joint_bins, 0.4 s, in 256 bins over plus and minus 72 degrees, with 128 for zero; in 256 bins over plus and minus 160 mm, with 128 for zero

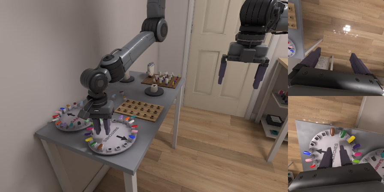R joints 0 -2 14 75 6 -75 141, 398 -331 73, 0 0 -100, 33 -94 0, 26. L joints -3 32 -66 130 45 -103 25, 202 100 265, 0 0 -100, 0 100 0, 94. Torso joints 742. Base. Camera 772 13 477, -81 -36 -47, -40 92 -2

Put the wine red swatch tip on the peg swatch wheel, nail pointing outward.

101 126 146 152 94 131 90 71 128 128 128 128 128 128 128 255 128 128 128 128
